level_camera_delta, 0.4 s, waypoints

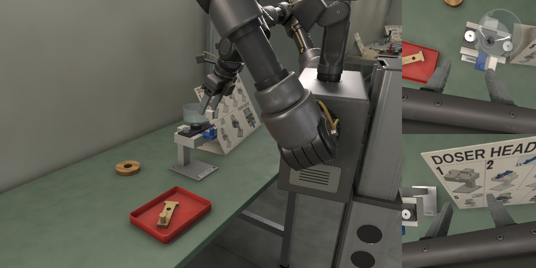R 91 294 1247, -33 93 14, 40 0 92, 60. L 24 295 945, -35 90 26, 59 0 81, 60. Camera 570, 0 38 93, 100 0 0

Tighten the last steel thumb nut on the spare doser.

R499500500500500500500 L423499410496492495500
